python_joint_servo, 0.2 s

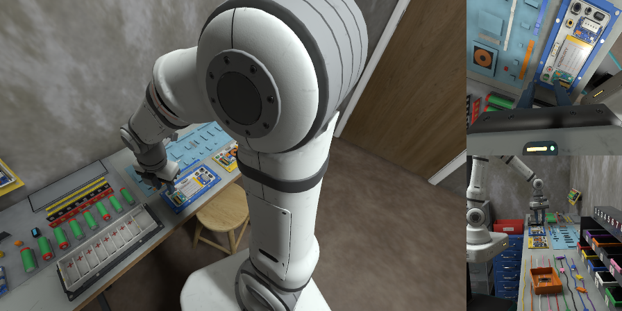R joints -29 4 128 -1 45 70, 393 183 48, 5 2 -100, -65 -76 -5, 36. Torso joints 349. Camera -3 119 557, 63 -26 -73, -38 -92 0
arm.servo_j([-0.509, 0.076, 2.233, -0.013, 0.777, 1.222])
arm.gripper.move(0.036)
torso.move(0.349)

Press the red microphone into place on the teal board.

arm.servo_j([-0.511, 0.105, 2.202, -0.018, 0.754, 1.053])
